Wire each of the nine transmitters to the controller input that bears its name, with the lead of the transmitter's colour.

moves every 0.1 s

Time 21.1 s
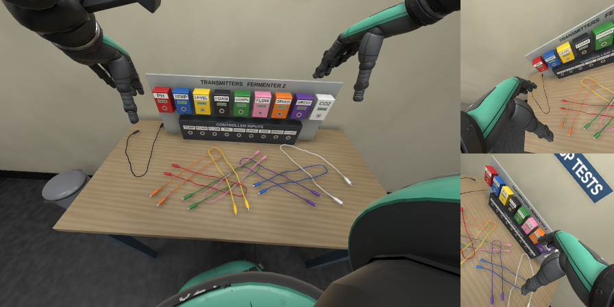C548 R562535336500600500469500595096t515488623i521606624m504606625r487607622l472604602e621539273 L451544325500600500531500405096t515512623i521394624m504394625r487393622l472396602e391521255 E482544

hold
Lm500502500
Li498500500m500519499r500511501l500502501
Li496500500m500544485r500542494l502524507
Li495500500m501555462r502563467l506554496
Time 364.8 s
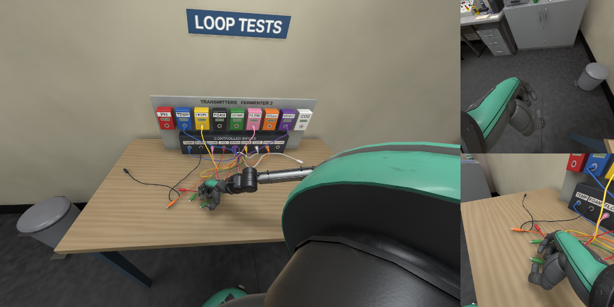C540 R483634332460586468437500577012t518528607i518566608m507543574r490540566l479539560e594559311 L359596233496589545589483543010t518471606i518435608m506456574r490459566l478461560e405530142 E459537

hold
hold
R500502502500501500500t500501499i500499499
R499506504500502500500t500503499i500497499m500500499r500500499l500500499
R499509504500502500500t500502500i500499500m499500500r500500501l501500500
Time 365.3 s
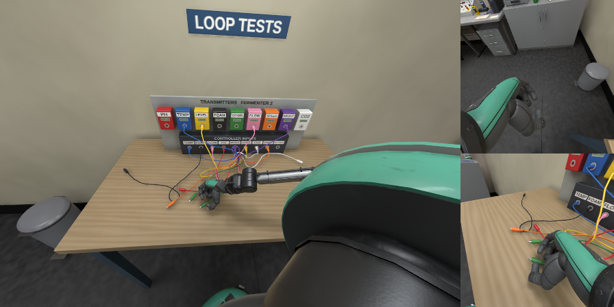C540 R483635333460586469438500578011t518529606i518565608m507543574r490540566l479539560e593561311 L359596233496589545589483543010t518471606i518435608m506456574r490459566l478461560e405530142 E459537

R499511502500502500500t500502499i500498499r500500499
R500512501t500500501i500501500m500500501r500500501
R500512501t500499500
R500508501
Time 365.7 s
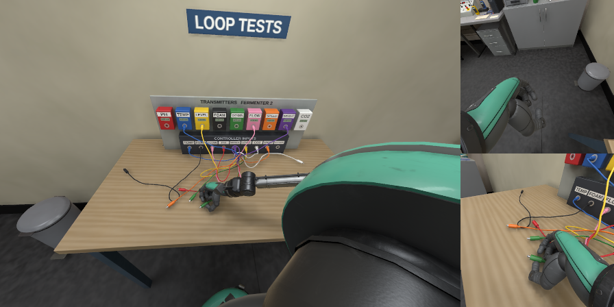C540 R482640334460586469439500579009t518530606i518565607m506543574r490540566l479539560e592565309 L359596233496589545589483543010t518471606i518435608m506456574r490459566l478461560e405530142 E459537

R500505500
R500503500
hold
Rt500500501
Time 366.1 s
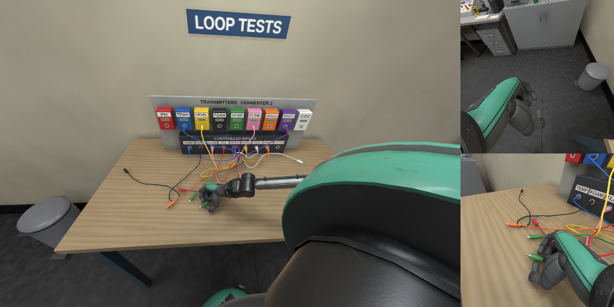C540 R482641334459586470439499579010t518529606i518565607m506543574r490540566l479539560e592566309 L359596233496589545589483543010t518471606i518435608m506456574r490459566l478461560e405530142 E459537

Rt500502501i500498501
Rt499505501i500496501
Ri500495500
Ri500495500
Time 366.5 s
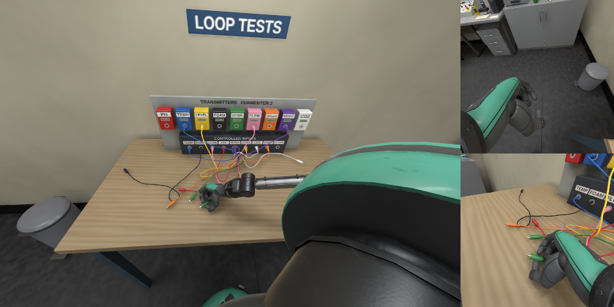C540 R482641334459586470439499579005t518533607i518562608m506543574r490540566l479539560e592566309 L359596233496589545589483543010t518471606i518435608m506456574r490459566l478461560e405530142 E459537

Rt500502500i501495500
R500501500i501495500
Rt500500499i501497499r500500499
Rt501508495i502491494m500500497r500500497l500500498
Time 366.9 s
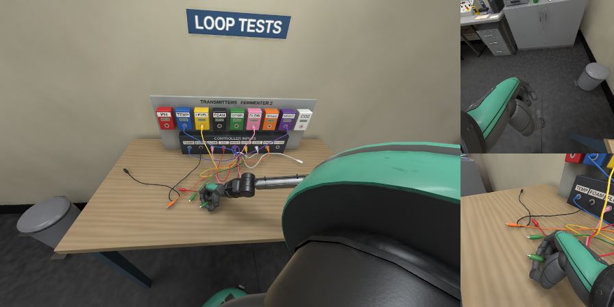C540 R482641334460586470439500579002t518533607i519558608m506543574r490540566l479539560e592566309 L359596233496589545589483543010t518471606i518435608m506456574r490459566l478461560e405530142 E459537

Rt501516491i503485490
Rm500500497r500500497l500500497
Rt501511495i502489495m500500497r500500497
Rt501509496i502491496m500500497r500500497l501500497
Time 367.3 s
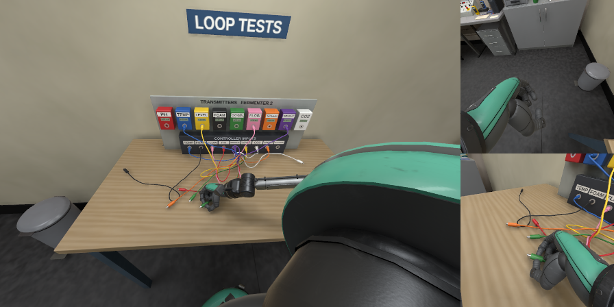C540 R482641334460586469439500579000t518535605i520556607m506543571r490540562l479539557e592566309 L359596233496589545589483543010t518471606i518435608m506456574r490459566l478461560e405530142 E459537

Rt501507497i500493497m500500497r500500497
Rt501509495i498492495m500500497r500500497l500500498
Rt501511494i500490494m500500497l500500498
Rt501512494i501488493m500500497r500501497l500500498
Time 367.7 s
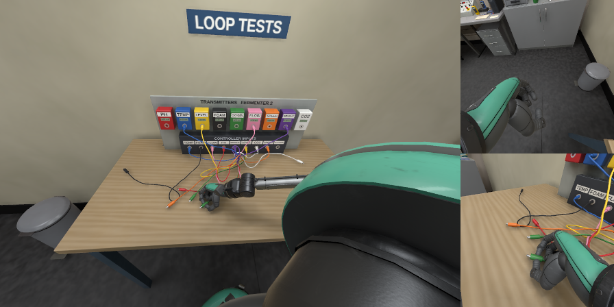C540 R482641334460586469439500579000t518535606i520556607m507544567r490540559l479539554e592566309 L359596233496589545589483543010t518471606i518435608m506456574r490459566l478461560e405530142 E459537

R501499500t501511494i501489494m500500497l500501498
R503490499t501513493i501487492
R507478499499501499500t501512493i501488493m500501498r499501499l500501499
R514469499496506497500t501507496i501492496r499501499l500501499
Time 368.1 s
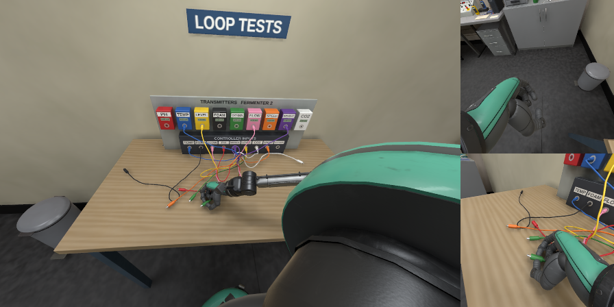C540 R484637334460586469440500580000t517535606i519556607m507544564r490541557l479541552e594562310 L359596233496589545589483543010t518471606i518435608m506456574r490459566l478461560e405530142 E459537

R520467500493512495500t501508496m500501499
R523471499492514494500t501510495i501490495r500502499l500501499
R523477499491514494500t501512494i502488493e487420523 Le501500500
R523482500490515494500t501514492i502486491
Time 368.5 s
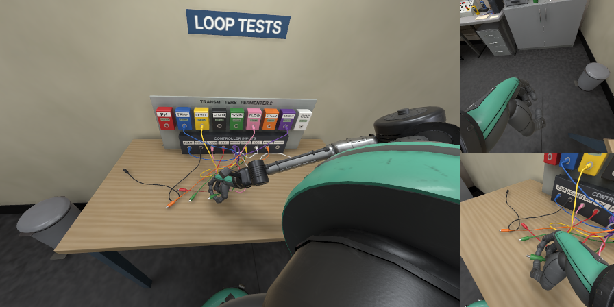C540 R492625333461586468455513589001t517535606i521556607m507545563r490543556l478542551e593535317 L359596233496589545589483543010t518471606i518435608m506456574r490459566l478461560e405530142 E459537

R527484504490517495500t502516491i501485491
R530487504490517496500t502516490i502485490
R530488505490517496500
R530490505490517497500
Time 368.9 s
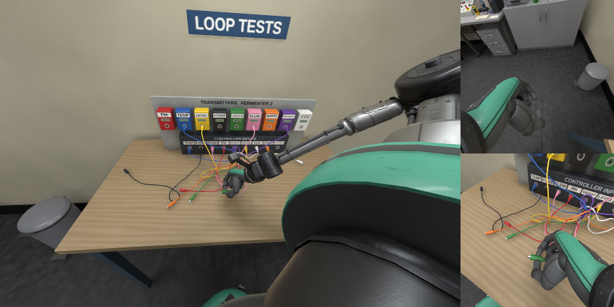C540 R504619335457584466479528594000t516535606i519556607m507545563r490543556l478542551e590514316 L359596233496589545589483543010t518471606i518435608m506456574r490459566l478461560e405530142 E459537

R529491505490517497500
R529492505491517498500
R530494505491517499500t503515492i503486491
R530495506492517500500t502510494i502490494
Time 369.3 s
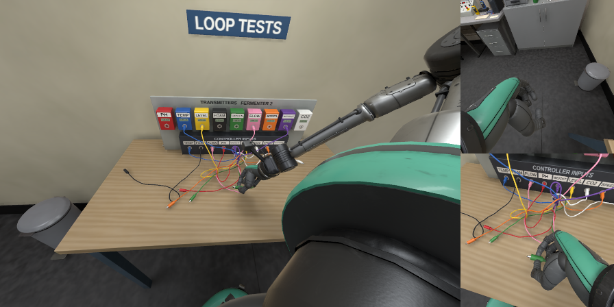C540 R516616337450580467503540591000t516535606i519556607m507545563r490543556l478542551e589502310 L359596233496589545589482543010t518471606i518435608m506456574r490459566l478461560e405530142 E459537

R531495507492517500500t501507496i501493496m500501499
R531496507493518500500
R531497507493518500500i497494497
R531497507494518500500m500500501
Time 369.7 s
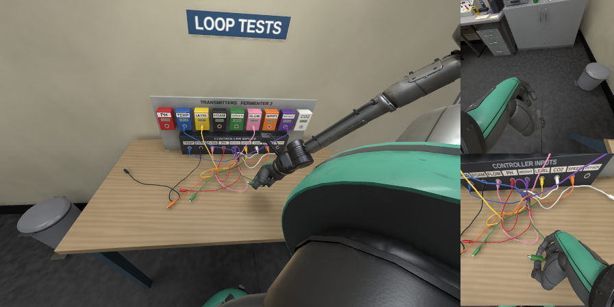C540 R528614341442576472526550583001t515535606i519556607m506546562r490543556l478542551e587494305 L359596233496589545589483543010t518471606i518435608m506456574r490459566l478461560e405530142 E459537

R532498508495518500500i502492496
R532499509496519501500
R532499509496519501500
R532500510497519500500
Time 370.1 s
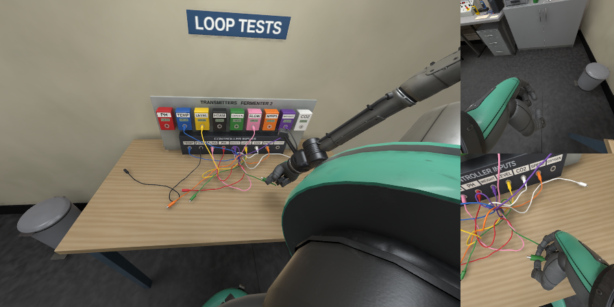C540 R540613344435574483544555571001t515535606i520556608m506546563r490543556l478542551e586490302 L359596233496589545589483543010t518471606i518435608m506456574r490459566l478461560e405530142 E459537

R532501510498519500500
R531501511499519500500
R531501512499519499500
R531502513499519498500e510505492
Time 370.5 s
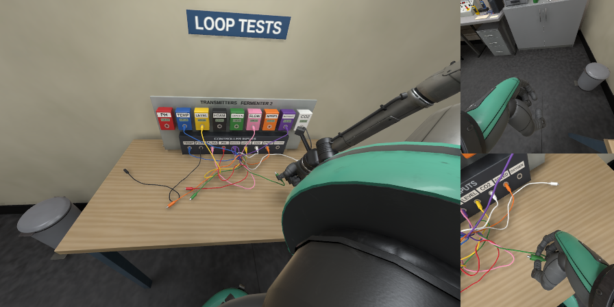C540 R555613350433574501563557553001t515535605i520556608m506546563r490543556l478542551e589490299 L359596233496589545589483543010t518471606i518435608m506456574r490459566l478461560e405530142 E459537

R530503514499519498500
R529504515500519498500
R529504516500520497500t501506498
R529504519500520497500
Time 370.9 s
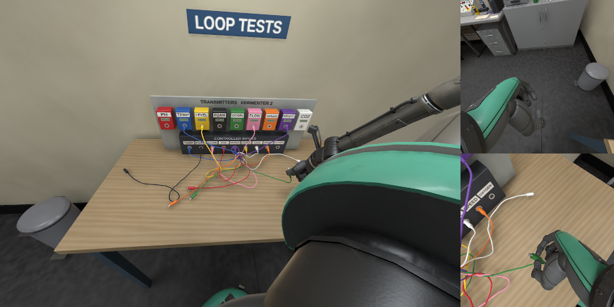C540 R566614356437575517575555536001t516535605i520557608m506546563r490543556l478542551e594494296 L359596233496589545589482543010t518471606i518435608m506456574r490459566l478461560e405530142 E459537

R528505520500519497500
R527507524500519496500
R525508527499519496500e501515514
R523510534499516496500e499519519
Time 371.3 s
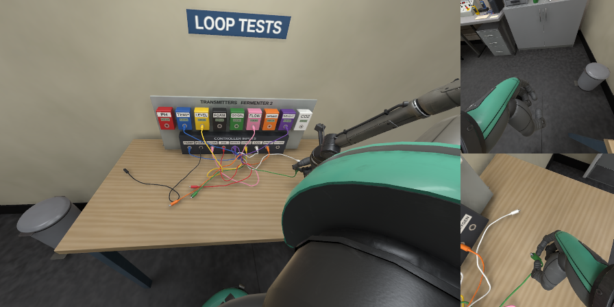C540 R579617367449578535585551510002t515534606i520557608m506546563r490543556l478542551e596499299 L359596233496589545589482543010t518471606i518435608m506456574r490459566l478461560e405530142 E459537

R519513541500513497500t502509495i501490493
R510515547500508498500t502510494i501488492
R499515550t502512493i501487491
R489513545t503514493i501486490
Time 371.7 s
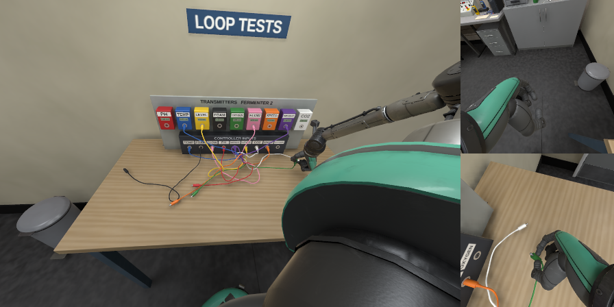C540 R584623386456580540587549498002t515535606i520556608m506546563r490543556l478542551e597513308 L359596233496589545589483543010t518471606i518435608m506456574r490459566l478461560e405530142 E459537

R483511536t503515491i502484488
R483507526t503516491i503483488
R485504518t503516491
R491501509t503514493i503484489
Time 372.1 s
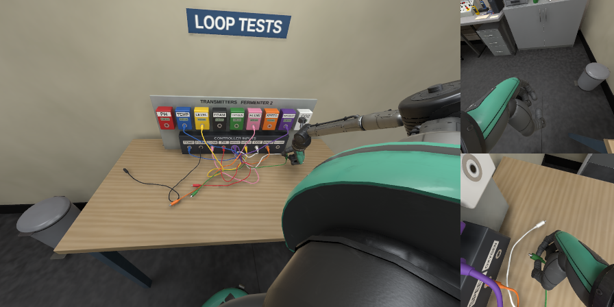C540 R578627397456580540587549498001t515535605i519556608m506546563r490543556l478542551e597527313 L359596233496589545589483543010t518471606i518435608m506456574r490459566l478461560e405530142 E459537

R497500503t502509496i502488492m500500499
Rt502505498i502492494
Ri501492494
R500500500
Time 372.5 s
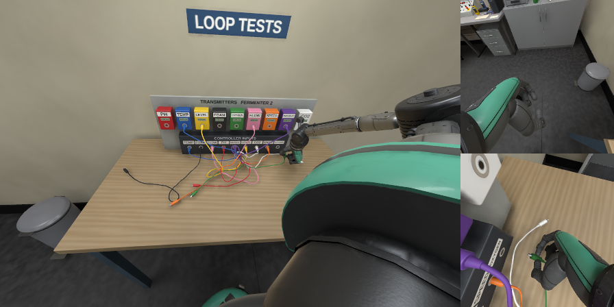C540 R577627399456580541587549498001t516535605i521556608m506546562r490543556l478542551e596528313 L359596233496589545589483543010t518471606i518435608m506456574r490459566l478461560e405530142 E459537

hold
R503500497501499499500
R507499493501499498500
R512499489501499496500
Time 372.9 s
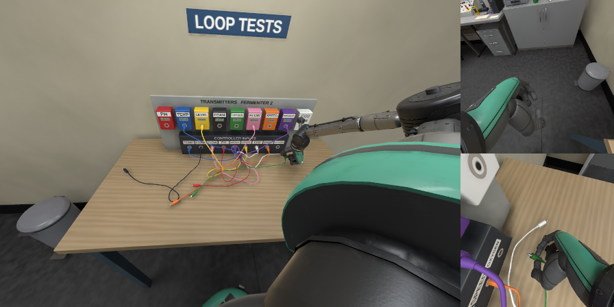C540 R578627397457580541588548499001t516535606i520556608m506546562r490543556l478542551e597526313 L359596233496589545589483543010t518471606i518435608m506456574r490459566l478461560e405530142 E459537

R515499486501499494500
R517500486502499492500
R518501486503499490500
R518503487503499487500
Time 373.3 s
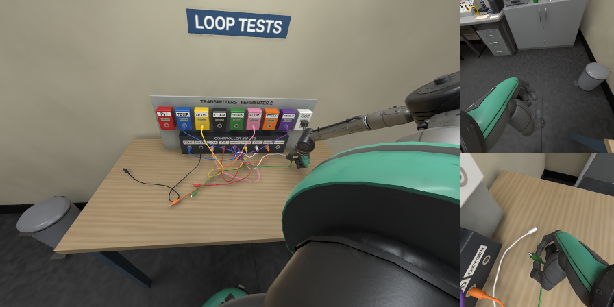C540 R585627392465583543593538502002t517534606i520556608m506546562r490543556l478542551e596521311 L359596233496589545589483543010t518471606i518435608m506456574r490459566l478461560e405530142 E459537

R518505487503499485500
R514506491504499486500
R510505494504499487500e506513497
R508506494503499488500e512522492
